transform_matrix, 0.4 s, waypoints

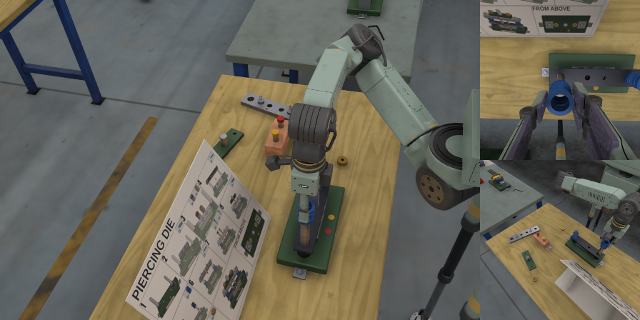R 515 150 207, 1 0 -100, 1 -100 0, 36. Base. Camera 392 777 1048, 27 -63 -73, -95 -30 -8
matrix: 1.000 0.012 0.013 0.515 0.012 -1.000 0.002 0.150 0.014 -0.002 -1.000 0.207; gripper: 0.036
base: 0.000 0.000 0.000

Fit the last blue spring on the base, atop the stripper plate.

matrix: 1.000 0.012 0.014 0.516 0.012 -1.000 0.001 0.151 0.014 -0.001 -1.000 0.164; gripper: 0.000
